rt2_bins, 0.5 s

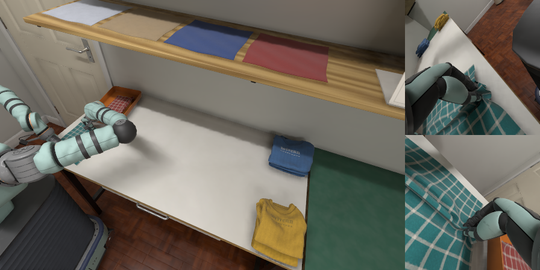R 486 -125 813, 1 1 -100, 29 96 1, 0, tips 12 32 105, 18 41 105, 4 40 105. L 303 -106 813, 0 1 -100, 10 99 1, 0, tips 12 -33 105, 18 -42 105, 3 -40 106. Base. Camera -149 -835 1641, 67 11 -74, 21 -98 5

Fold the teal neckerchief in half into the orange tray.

0 128 127 137 128 128 128 254 128 128 128 128 128 128 128 128 128 128 129 137 128 128 128 255 128 128 128 128 128 128 128 128 128 128 128 128
